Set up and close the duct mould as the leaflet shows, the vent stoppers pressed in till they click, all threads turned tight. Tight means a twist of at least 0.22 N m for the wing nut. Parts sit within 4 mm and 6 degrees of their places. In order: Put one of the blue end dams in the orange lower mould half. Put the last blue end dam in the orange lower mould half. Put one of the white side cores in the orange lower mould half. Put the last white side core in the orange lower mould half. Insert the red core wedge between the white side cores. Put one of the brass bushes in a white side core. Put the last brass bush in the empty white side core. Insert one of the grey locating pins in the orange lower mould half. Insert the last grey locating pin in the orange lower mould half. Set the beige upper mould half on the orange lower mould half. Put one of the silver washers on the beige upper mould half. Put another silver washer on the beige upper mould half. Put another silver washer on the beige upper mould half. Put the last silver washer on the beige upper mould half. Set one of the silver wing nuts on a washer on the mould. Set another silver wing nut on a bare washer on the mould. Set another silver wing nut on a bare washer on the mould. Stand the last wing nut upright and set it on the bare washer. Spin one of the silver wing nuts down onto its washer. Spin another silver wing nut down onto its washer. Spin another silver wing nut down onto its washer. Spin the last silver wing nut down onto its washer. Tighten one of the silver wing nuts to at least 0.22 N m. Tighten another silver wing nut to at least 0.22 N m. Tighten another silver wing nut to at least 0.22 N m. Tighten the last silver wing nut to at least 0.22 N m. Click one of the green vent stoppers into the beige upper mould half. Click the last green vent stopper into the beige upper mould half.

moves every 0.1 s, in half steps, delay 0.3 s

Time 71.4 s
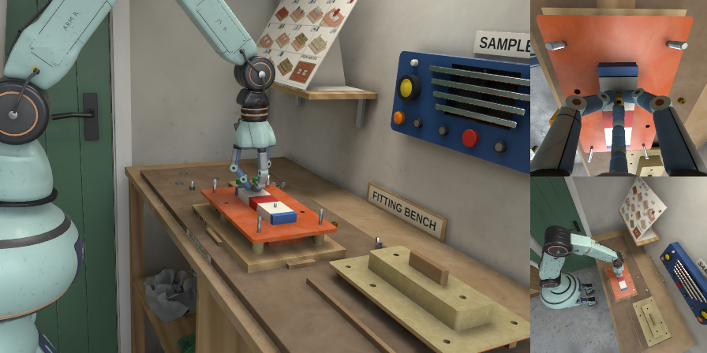C517 R498589530506600499599494491012t500487646i512507646m487507647e433468510

Rm496503500
hold
hold
hold
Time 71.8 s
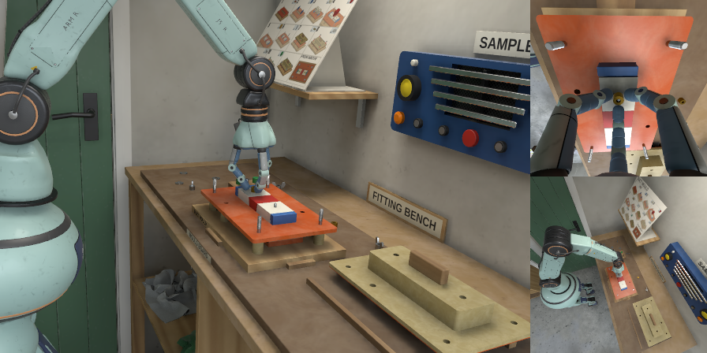C517 R498589530506600499599494491025t500479646i517510646m482510646e433468510

hold
R500480500
R508462501
R542466501500500502500
R581486503
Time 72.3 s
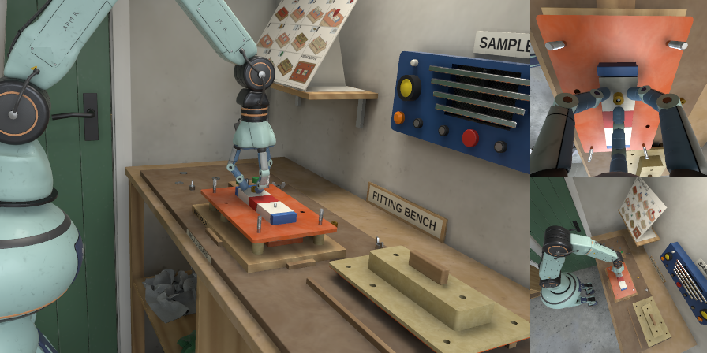C517 R498588530506600499599494491028t500478646i519511646m481511646e433468509

R607514505501500504500
R615532504501500504500
R615540504499500504500
R615540504500500502500
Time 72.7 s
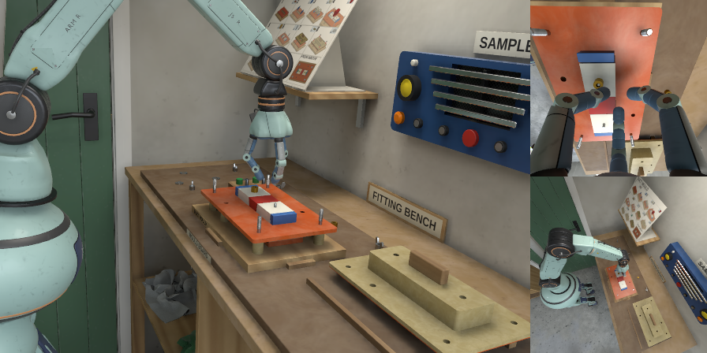C517 R513584530504600499600496491028t500478646i519511646m481511646e441474510

R611540503502500502500
R601540504502500502500
R569542501
R534538501
